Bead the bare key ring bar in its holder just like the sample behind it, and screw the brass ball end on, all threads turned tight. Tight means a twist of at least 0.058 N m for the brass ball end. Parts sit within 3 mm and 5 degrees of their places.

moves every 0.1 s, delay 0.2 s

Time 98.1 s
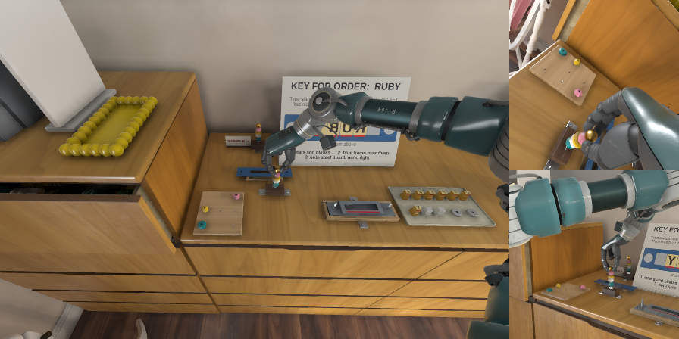C546 R512609358499600500400499499010t515533624i524557626m506557625r490543556l478542551e587539301 E500546

R499499498500499500500t500501500i500499500m499500500r500501499l500501499
R499499498500495500500t500499500i500501500m500501500
R499500498500488500500t500498500i500501500m500502500
R499500499501476499500t500498500i500502500m500503500
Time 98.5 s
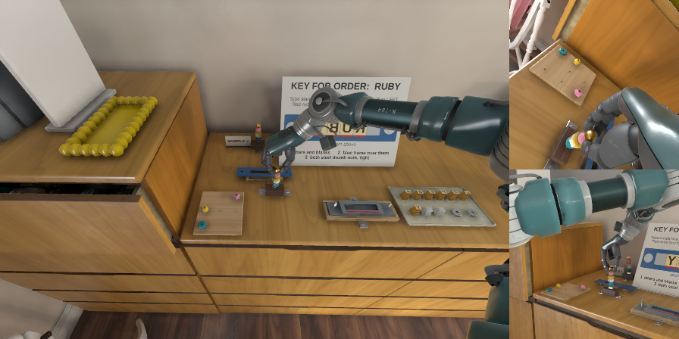C546 R512608358500600500400500499011t515532624i524558626m506557625r490543556l478541551e587539301 E500546

R499501499500460499500t500497500i500503500m500503500
R498500499500448499500t500493500i500510500m500508500r500499502l500498502
R497500499500444499500t500496500i500508499r500498506l500499503
R497499499500443499500r500498504l501498506
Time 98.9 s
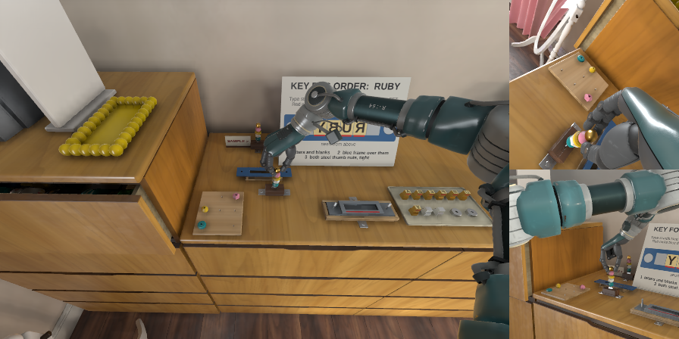C546 R512608358500600501405500468016t515530625i524560626m506560625r490543556l478542551e582543306 E500546

R498499498500443499500m500502500r500497504l500499503
R499499497500442499500r500498504l501498503
R499499498500443499500l501499503e453499512
R499499498500443498500
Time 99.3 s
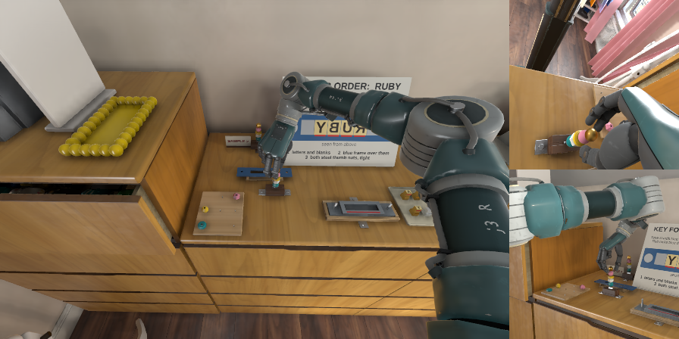C546 R512609358499600501455500411027t514526625i524568625m506567625r491541561l479540556e563547314 E500546

R499498499500443498500r500500502l500500502
R499499499500442498500r500501501
R499499499501442499500r499501501l500500501
R499499499501443499500e497481497
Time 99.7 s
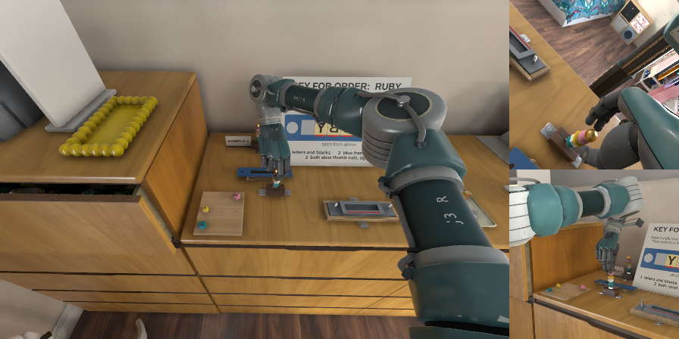C546 R512609357499600500531500405027t514526625i524568625m506568625r491539565l479539558e549545318 E500546

R500499499501443499500r500500501
R499499499500443499500
R499499498500443499500
R499499498500443499500
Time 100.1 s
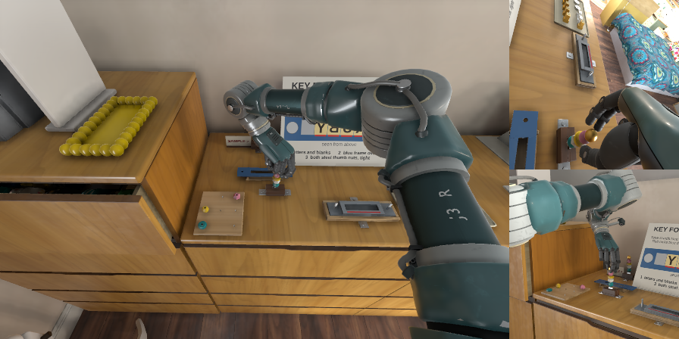C546 R512609358499600500590501456027t514526625i524568625m506568625r490540566l479539559e548538317 E500546

R499499499500443499500
R498499499500444500500
R498500498500444500500e536488485
R499500498500444500500
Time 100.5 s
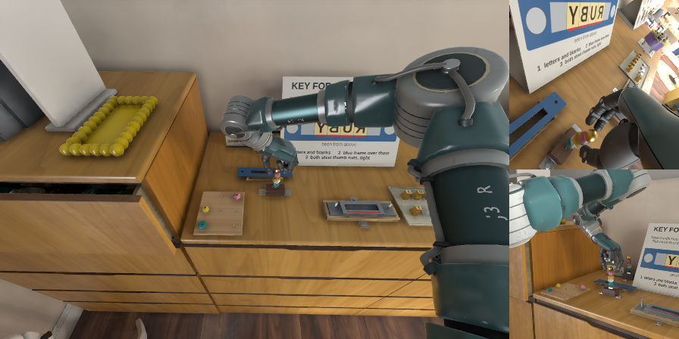C546 R512608358500600499594500533027t514526625i524568625m506568625r490540566l479539559e557531313 E500546

R499500498500443500500
R499499498500443500500
R500499498500443500500e545504475
R500499499501446501500
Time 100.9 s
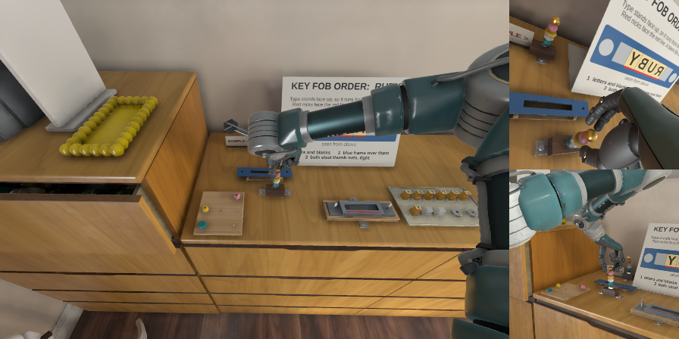C546 R512609358501600499544500590027t514526625i524568625m506568625r490540566l479539559e573528307 E500546

R499499500501452501500e529502480
R499500500500457501500
R499499501500466501500
R499499501500476501500
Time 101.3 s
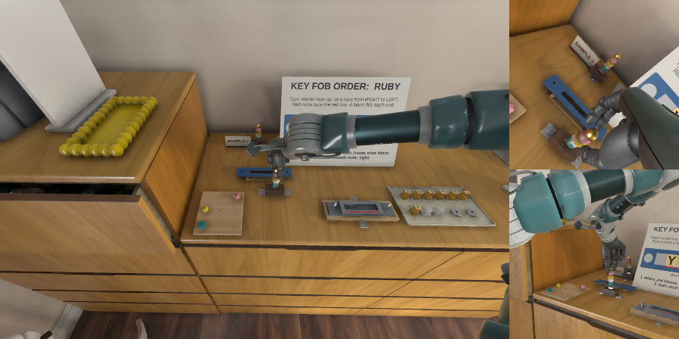C546 R512609357501600500471500596027t514526625i524568625m506568625r490540566l479539559e587529298 E500546

R500499500500487501500
hold
hold
hold
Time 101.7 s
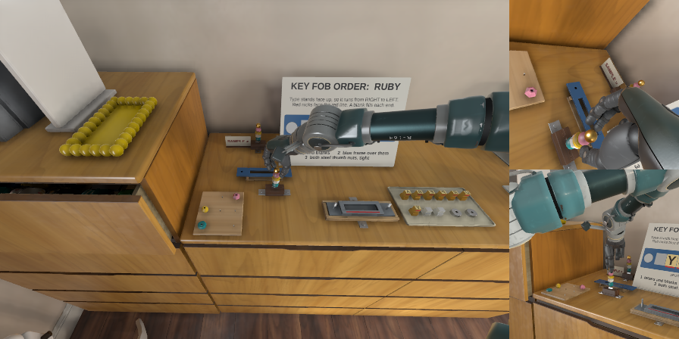C546 R512609358500600500438500579027t514526625i524568625m506568625r490540566l479539559e591530295 E500546

Rt501505500i500497500m500496500
Rt501506500i500496500m500495500
Ri500496500
Rt500505500i500495500m500495500
Rt500505500i500496500m500495500
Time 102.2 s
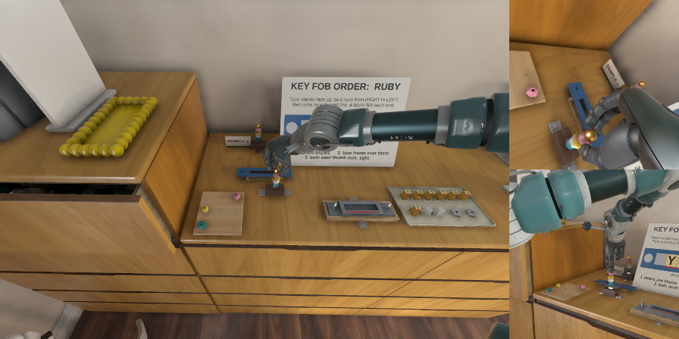C546 R512609358500600500438500578021t515529625i524566625m506565625r490540566l479539559e591530295 E500546

Rt500505500i500495500m500495500
Rt500500499i500495500m500499500
Rt500500499i500495500m500500499
Rt500506499i499499500m500497499
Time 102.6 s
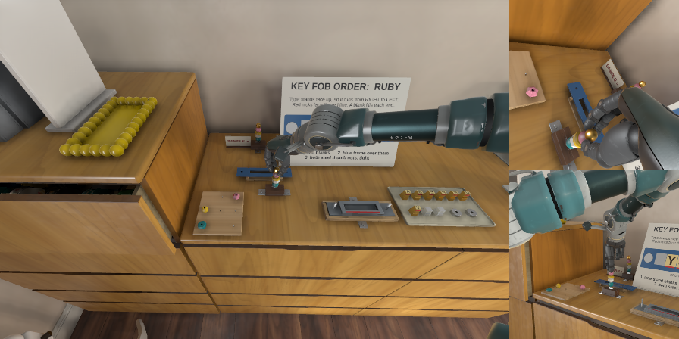C546 R512609358500600500438500578012t515533625i524561625m506560626r490540566l479539559e591530295 E500546

Rt501511498i499499499m500496499r500501498l500501498
R498500498500504500500t501510498i499500499r500500497l500500497e500504501
R498501498499518499500i499497498m500495498e503514503
R498501498500532500500r500500497l501500498e502525507
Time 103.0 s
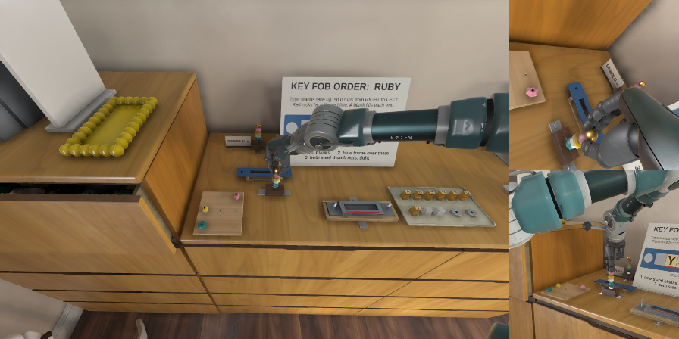C546 R512609358500600500438500578011t515534625i524559626m506560626r490540566l479539559e591530295 E500546

R499501499500542500500t500509498i499496499r500500497l501501498e496526512
R499501499500550500500t501510497m499494498l501501498
R498501499500555499500t501511497i499495499r500500497l500500498
R497501499500558499500l500500498
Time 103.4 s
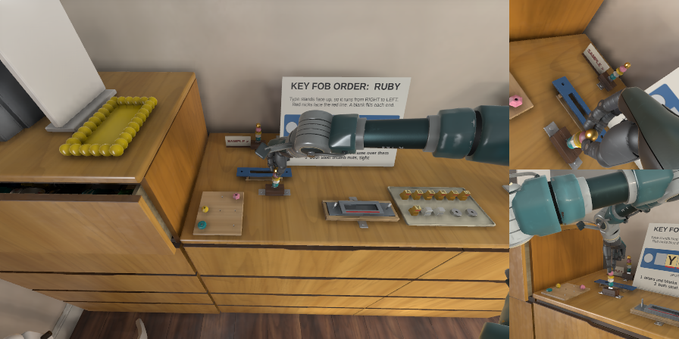C546 R512609358500600500470500596010t515534625i524560625m507560625r491540562l479539556e591537298 E500546

R497501499500559499500r499500497l500500498e453496527
R498501499500559499500t500511497r499501498l500501498e450494524
R499500499500559499500
R499500498500559499500e454502517
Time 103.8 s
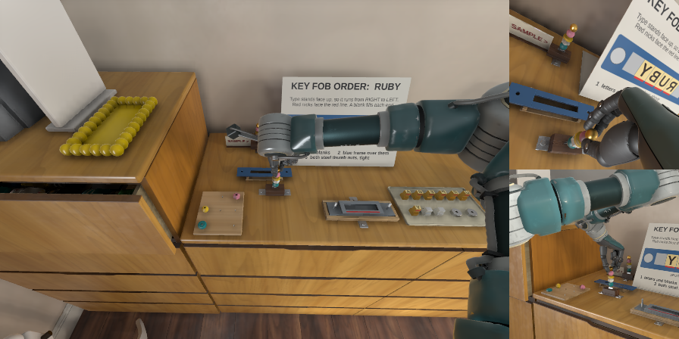C546 R512609358499600499546501589009t516535625i524560625m506559625r490540559l479540553e576537308 E500546

R499501498499559499500r500501499l500501499e453493512
R499500499500559499500e457494509
R499500499500559500500
R499500499500559500500t499510496r500501499
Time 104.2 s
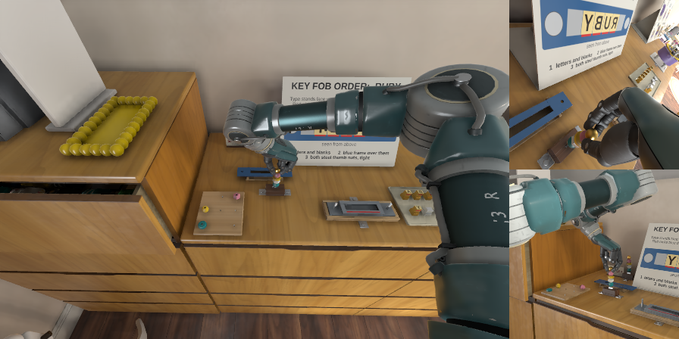C546 R512609358499600500596501529009t516535625i524560625m506559625r490541557l478541552e558536314 E500546

R500500499499558500500e481518506
R499500499500558500500
R499500498500558500500
R499500498500558501500
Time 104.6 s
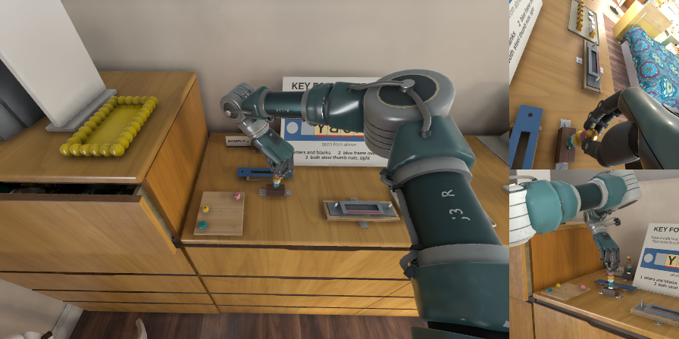C546 R512609358500600500587500450009t515535624i524559625m506559625r490542556l478542551e548540317 E500546

R500500499501558501500
R500500499501558500500e523508497
R499500498500558500500
R499500499500558501500
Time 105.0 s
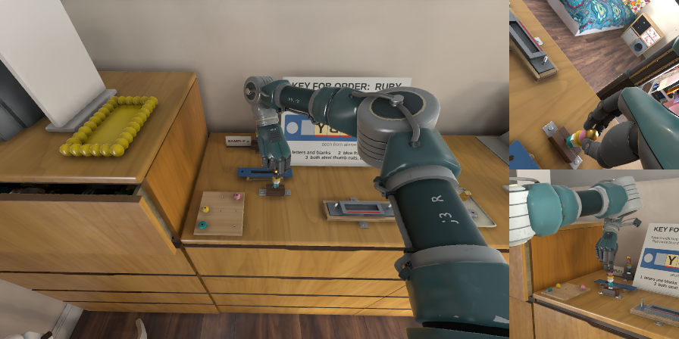C546 R512609358500600500524500403009t515535624i524559625m506559625r490542556l478542551e550546318 E500546

R500501499501559501500
R500500499501559501500e551495482
R500500498501558501500
R499500498501558501500
